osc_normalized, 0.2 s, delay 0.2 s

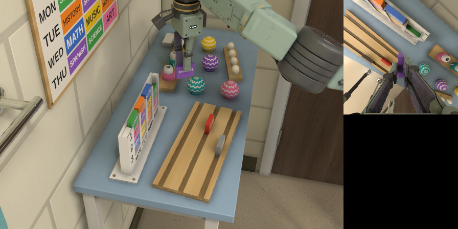R 713 97 192, -1 0 -100, 69 -73 0, 11. Base. Camera 393 966 757, 30 -72 -62, -92 -39 1

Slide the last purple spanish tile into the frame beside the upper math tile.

[0.155, 0.058, 0.023, -0.001, -0.011, 0.535, 1.00, 0.000, 0.000, 0.000]
